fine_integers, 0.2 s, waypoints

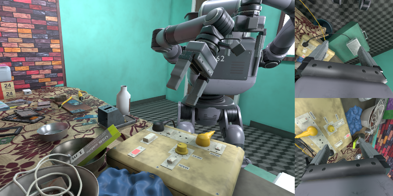R 651 -268 940, 36 -41 -84, 63 -55 54, 94. L 402 -39 1037, 0 0 -100, 0 100 0, 94. Camera 1110 -328 1053, -96 -7 -28, -8 100 3
65073,-26842,93979,23651,10432,2288,9400,40158,-3861,103676,13,-31410,4,9400

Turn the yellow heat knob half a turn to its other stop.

65575,-26909,92872,24797,7806,3117,5400,40159,-3855,103678,10,-31407,3,9400
